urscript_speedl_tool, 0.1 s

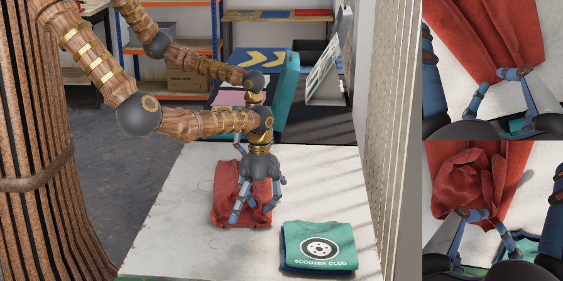R 119 860 1521, 0 100 0, 80 0 -60, 30, tips 0 -25 179, 146 0 158, 0 25 179, -146 0 158. L 129 862 1899, 0 100 0, -98 0 -22, 34, tips 0 27 179, 146 0 158, 0 -27 179, -146 0 157. Base. Camera 911, -1 39 92, 100 3 0

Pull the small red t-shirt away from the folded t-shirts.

speedl(in_tool([-0.005, -0.003, -0.113, 0.00, 0.00, 0.00]), a=5) # right
rq_move(216) # right
set_thumb([0.000, 0.000, 0.000]) # right
set_index([0.000, 0.000, 0.000]) # right
set_middle([0.000, 0.000, 0.000]) # right
set_ring([0.000, 0.000, 0.000]) # right
speedl(in_tool([0.017, 0.025, -0.128, 0.01, 0.01, 0.22]), a=5) # left
rq_move(211) # left
set_thumb([0.000, 0.000, 0.000]) # left
set_index([0.000, 0.000, 0.000]) # left
set_middle([0.000, 0.000, 0.000]) # left
set_ring([0.000, 0.000, 0.000]) # left
set_base([0.000, 0.000, 0.00])
